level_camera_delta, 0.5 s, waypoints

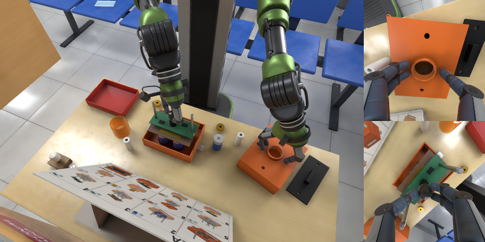R -37 546 403, -3 100 5, -38 -6 92, 21, tips 0 -20 144, 12 19 146, -12 19 146. L 276 619 309, 0 100 0, 73 1 -69, 59, tips 0 39 145, 12 -38 147, -12 -38 146. Base. Camera 693, -1 82 57, 100 2 0

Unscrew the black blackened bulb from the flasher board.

R500500500501426500480t500532481i500474488m500475489 L501501500500500500501t500500500i500500500m500501500 B500500500
